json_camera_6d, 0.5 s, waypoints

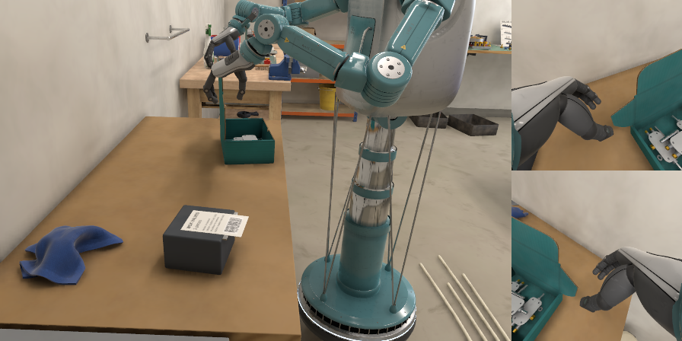R -117 -367 1438, 7 100 2, -99 7 -15, 51, tips 15 12 125, 21 79 125, 4 78 125. L -77 -198 1087, -5 68 73, 99 -6 12, 50, tips 15 -13 125, 21 -79 126, 4 -77 125. Base. Camera 1331, 2 -92 -40
{"right": {"position": [-0.117, -0.367, 1.438], "rotation": [0.153, 0.010, -0.988, -0.986, 0.069, -0.152], "gripper": 0.051, "thumb": [0.015, 0.012, 0.125], "index": [0.021, 0.079, 0.125], "middle": [0.004, 0.078, 0.125]}, "left": {"position": [-0.077, -0.198, 1.087], "rotation": [-0.123, -0.731, 0.671, 0.991, -0.059, 0.117], "gripper": 0.050, "thumb": [0.015, -0.013, 0.125], "index": [0.021, -0.079, 0.126], "middle": [0.004, -0.077, 0.125]}, "base": [0.000, 0.000, 0.000]}

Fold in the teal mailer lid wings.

{"right": {"position": [-0.117, -0.296, 1.417], "rotation": [0.119, -0.008, -0.993, -0.991, 0.060, -0.119], "gripper": 0.038, "thumb": [0.015, 0.020, 0.125], "index": [0.021, 0.073, 0.125], "middle": [0.004, 0.072, 0.125]}, "left": {"position": [-0.084, -0.172, 1.138], "rotation": [-0.126, -0.735, 0.667, 0.991, -0.059, 0.122], "gripper": 0.037, "thumb": [0.015, -0.021, 0.125], "index": [0.021, -0.072, 0.126], "middle": [0.004, -0.073, 0.125]}, "base": [0.000, 0.000, 0.000]}
